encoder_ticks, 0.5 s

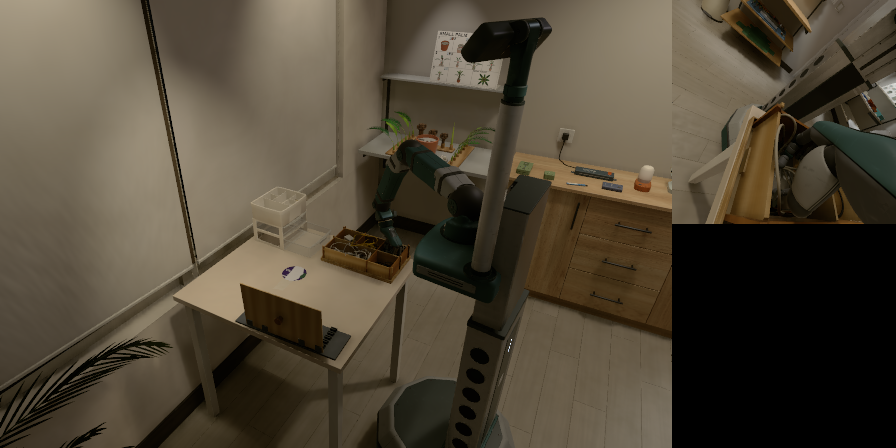R joints 32 77 76 59 167, 430 -238 22, 14 8 -99, -93 36 -10, 13, tips 7 25 122, 21 60 118, 7 45 62. Torso joints 757. Base. Camera -329 1239 1151, 50 -70 -51, -82 -58 0
2410,2924,2915,2716,3947,13,7,25,122,21,60,118,7,45,62,757,0,0,2048

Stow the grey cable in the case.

2410,2915,2923,2716,3947,18,7,24,122,21,68,121,7,44,63,757,0,0,2048
